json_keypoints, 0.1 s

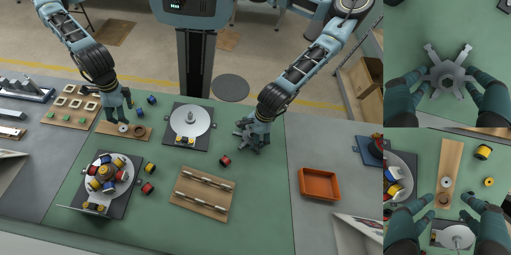R 501 -159 115, 0 0 -100, -98 -18 0, 48, tips 19 -32 131, 19 32 131, -19 32 131, -19 -32 131. L 449 309 21, 0 0 -100, -91 -40 0, 73, tips 19 45 131, 19 -45 131, -19 -45 131, -19 45 131. Base. Camera 839 146 647, -52 -9 -85, -19 98 0
{"right": {"points": [500.7, -159.4, 235.3, 534.7, -153.3, 115.4, 467.4, -165.7, 115.2], "thumb": [18.6, -32.2, 131.1], "index": [18.6, 32.4, 131.4], "middle": [-18.6, 32.0, 131.1], "ring": [-18.6, -32.1, 131.2]}, "left": {"points": [449.7, 309.7, 140.5, 406.7, 290.3, 20.7, 492.1, 328.1, 20.4], "thumb": [18.6, 44.8, 131.3], "index": [18.6, -44.8, 131.2], "middle": [-18.6, -45.0, 131.2], "ring": [-18.6, 45.0, 130.9]}, "base": [0.0, 0.0, 0.000]}

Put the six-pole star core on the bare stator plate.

{"right": {"points": [500.3, -159.6, 235.5, 534.5, -153.3, 115.6, 466.9, -165.7, 115.4], "thumb": [18.6, -32.3, 131.0], "index": [18.6, 32.7, 131.4], "middle": [-18.6, 32.2, 131.0], "ring": [-18.6, -32.2, 131.1]}, "left": {"points": [449.4, 309.2, 133.8, 406.4, 289.7, 13.9, 492.4, 327.7, 13.7], "thumb": [18.6, 45.2, 131.0], "index": [18.6, -45.2, 131.2], "middle": [-18.6, -45.2, 130.6], "ring": [-18.6, 45.2, 130.7]}, "base": [0.0, -0.1, -0.001]}
